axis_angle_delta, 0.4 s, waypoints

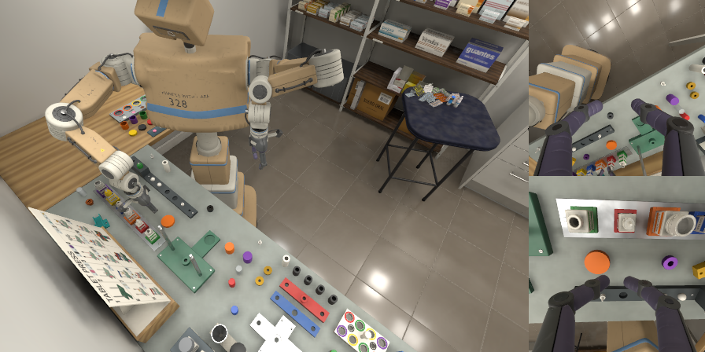R 381 -192 112, -13 5 -99, -65 -76 5, 18, tips 0 -18 146, 0 17 146. L 286 245 301, 0 0 -100, 93 36 1, 37, tips 0 27 146, 0 -27 147. Base. Camera 944 227 1081, -60 4 -80, 2 100 4

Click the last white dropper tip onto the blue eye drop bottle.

right position: -6.3 8.5 -3.5; rotation: -0.36 -0.93 0.02 7.1; gripper: 2.0; thumb: 0.0 0.0 0.0; index: 0.0 0.0 0.0
left position: 0.0 0.0 0.0; rotation: -0.38 -0.92 -0.02 1.0; gripper: 3.7; thumb: 0.0 -0.1 0.0; index: 0.0 0.0 0.0
base: 0.0 0.0 0.1
